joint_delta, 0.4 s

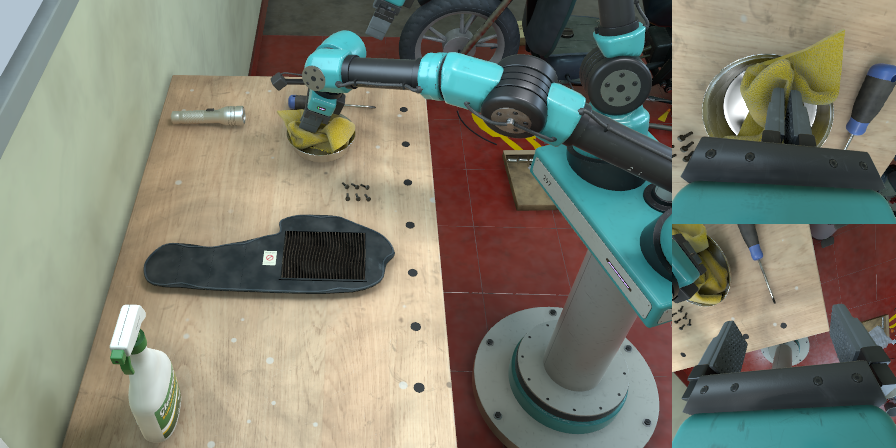R joints 25 2 111 152 -40 18, 467 -461 1097, 30 -17 -94, -49 -87 0, 94. L joints -39 76 42 155 -56 26, 660 -364 937, 33 -14 -93, -38 -92 0, 5. Camera 988 771 1939, -21 -63 -75, -95 32 0

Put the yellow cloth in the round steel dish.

R500500500501500499500 L502504512495516506497
